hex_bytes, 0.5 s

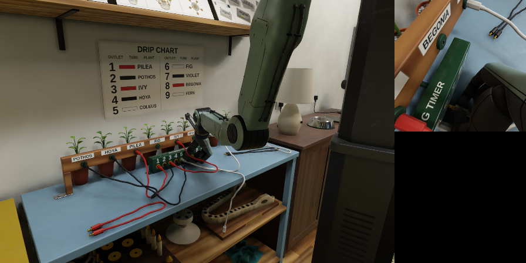R -28 465 1085, -57 82 0, 68 47 57, 0, tips 21 42 129, 24 67 132, 8 54 76, -13 52 67. Base. Camera 1263, 0 28 96, 100 -1 0

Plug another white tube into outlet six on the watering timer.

8477F48228048267E5FFF8078417E08107CF7D980080080080080180D7FC8007FE
